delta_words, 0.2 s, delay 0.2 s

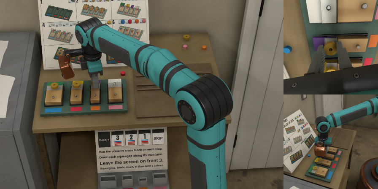R -178 1158 1289, 0 100 -1, 26 0 -97, 24. Camera 1211, 0 69 73, 100 1 0

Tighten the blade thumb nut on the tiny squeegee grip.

R down 2 cw 58 close 24
